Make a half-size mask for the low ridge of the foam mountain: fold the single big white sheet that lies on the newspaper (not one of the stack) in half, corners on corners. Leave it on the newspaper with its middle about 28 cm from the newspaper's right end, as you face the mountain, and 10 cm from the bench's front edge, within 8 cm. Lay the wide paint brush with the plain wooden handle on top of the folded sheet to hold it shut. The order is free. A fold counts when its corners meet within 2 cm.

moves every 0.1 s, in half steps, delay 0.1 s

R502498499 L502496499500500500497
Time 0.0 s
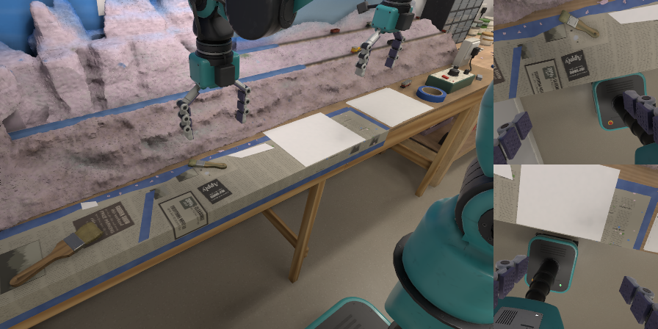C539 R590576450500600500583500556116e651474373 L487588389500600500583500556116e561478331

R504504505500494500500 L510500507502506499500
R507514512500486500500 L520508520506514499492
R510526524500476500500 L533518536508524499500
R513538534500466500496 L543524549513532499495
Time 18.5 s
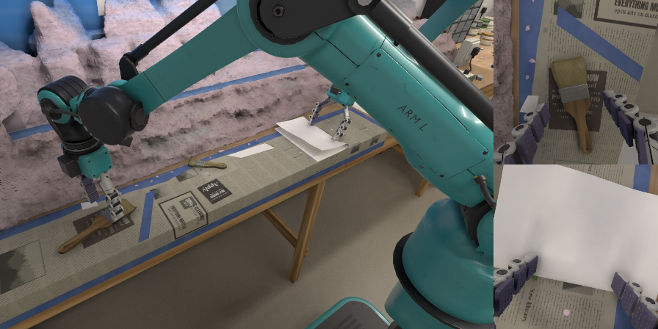C539 R571637469466591476443500582101e624508426 L426627368499600500581500442075e513514338

hold
hold
L503512501500502500496
L503528501500504500492
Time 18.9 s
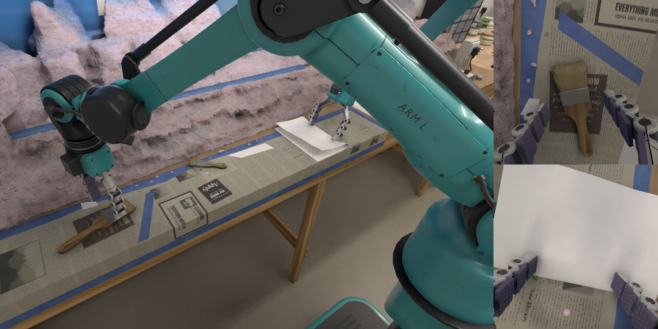C539 R571637469466591476443500582101e624508426 L426627369500600500581500442074e513515338

L503538501
L503534501
L503520501
hold
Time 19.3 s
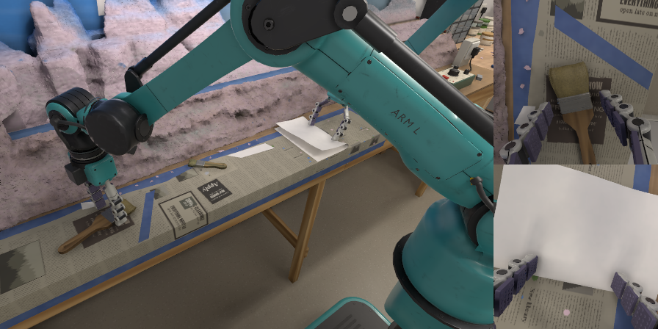C539 R571637469466591476443500582101e624508426 L426633369500600500580500440067e511518339

hold
L502498499500500500470
hold
hold
L503496501
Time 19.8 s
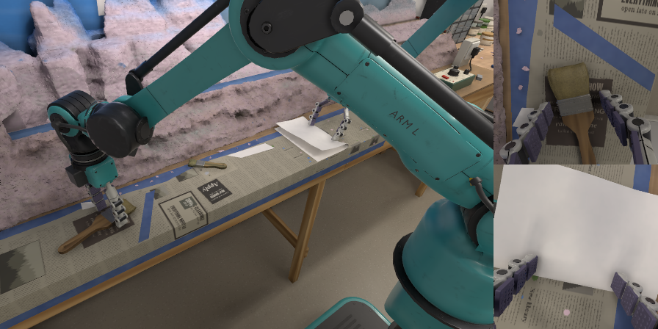C539 R571637469466591476443500582101e624508426 L426634369500600500580500440062e511519339

hold
hold
L503494501
L502480499
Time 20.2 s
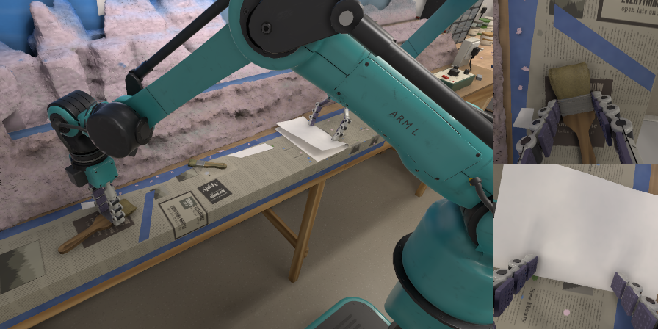C539 R571637469466591476443500582101e624508426 L426634369500600500580500440045e511519339

L502462499500500500490
L502448499
L503446501
L503460501
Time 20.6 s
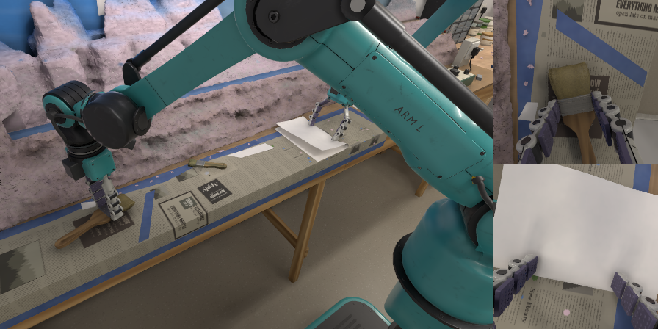C539 R571637469466591476443500582101e624508426 L426627369500600500580500440044e513515338

hold
hold
hold
hold
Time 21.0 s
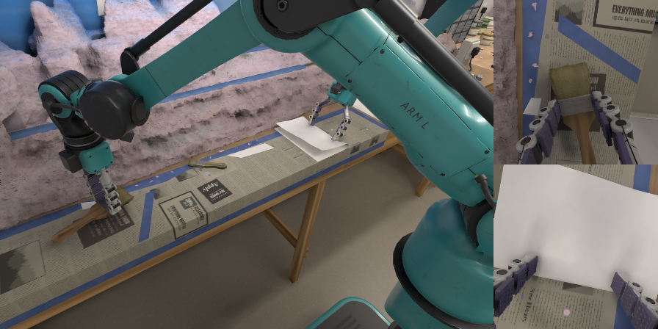C539 R571637469466591476443500582101e624508426 L426625369500600500580500440044e514514338

hold
L522482515500494500500
L543470534500486500500
L572464556500476500500
L590468572500472500500
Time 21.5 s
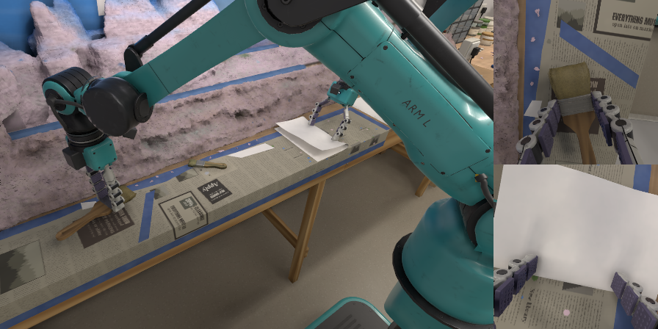C539 R571637469466591476443500582101e624508426 L430622372500600500583500445044e518509340

L603478581500470500500
L607488584499470498500
L609492585499468498500
L609494585499468498500
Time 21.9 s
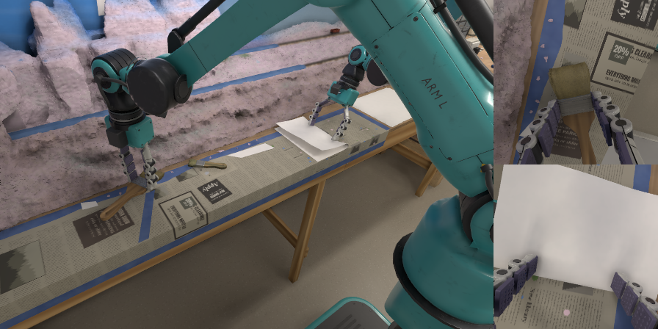C539 R571637469466591476443500582101e624508426 L448619386499600500592500461044e527502345

L612496586502470499500
L612496586502470499500
L609496585502470499500
L609494585499468498500
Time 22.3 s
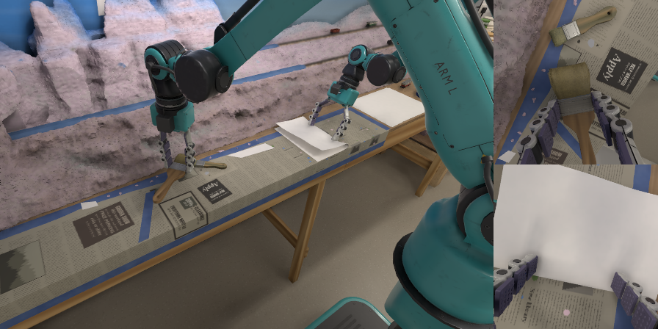C539 R571637469466591476443500582101e624508426 L467619401499600500598501479044e536497351

L609494585499468498500
L609496585500470500500
L609496585502470499500
L609496585502470499500
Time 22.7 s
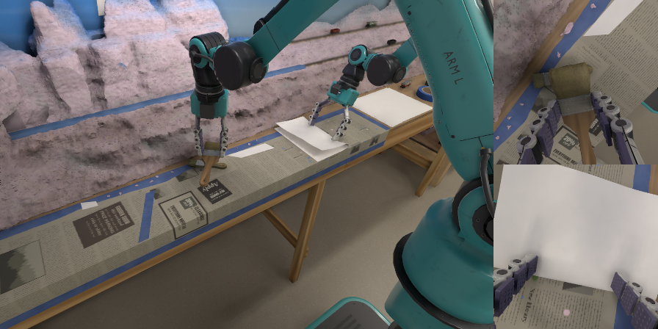C539 R571637469466591476443500582101e624508426 L486618416499600499600501497044e544495357

L609496585502468499500
L609496585502470499500
L609496585502470499500
L609496585501470497500
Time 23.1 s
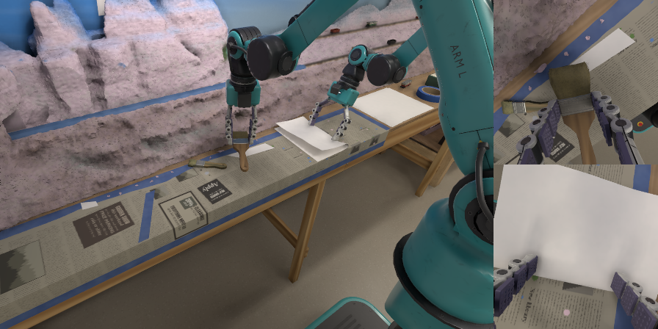C539 R571637469465591476443500582101e624508426 L505618431499600500599501516044e552495363

L609496585501468497500
L609496585499468498500
L608496586500468500500
L608496586502470499500
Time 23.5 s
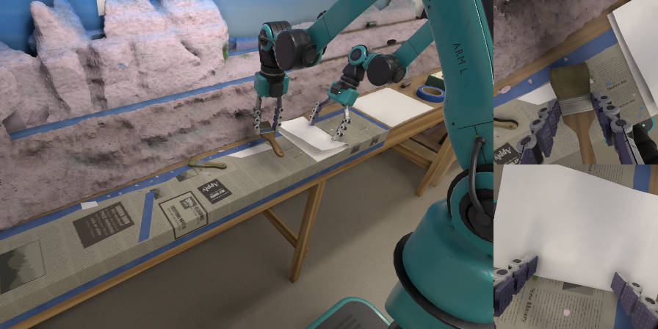C539 R571637469465591476443500582101e624508426 L524618446500600499594500535044e560498370

L608498586502470499500
L606504582502472499500
L595528572502476499500
L578554560502482499500
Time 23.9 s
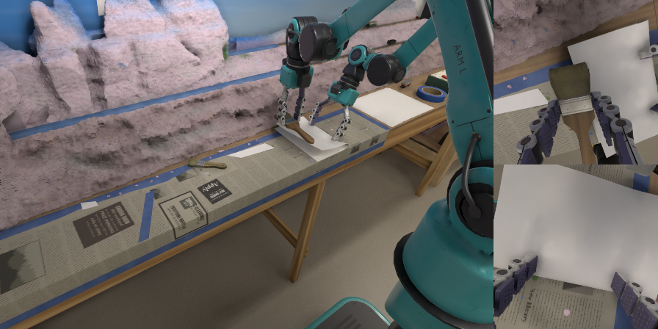C539 R571637469465591476443500582101e624508426 L543619461500600499586501551044e567502377

R499506498 L550568539502488499500
L527566521
L510550507
L503536501
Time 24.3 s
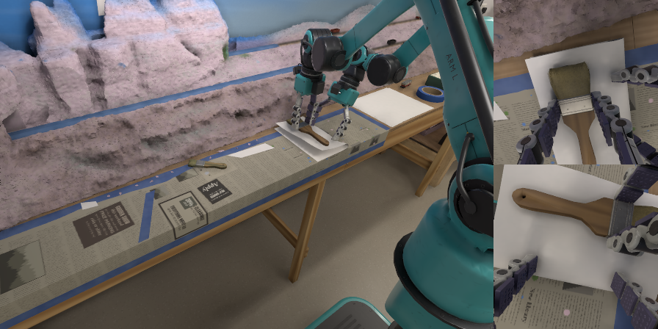C539 R571637469465591476443500582101e624508426 L552630467500600500582500557044e569510384

hold
L499508498
hold
hold
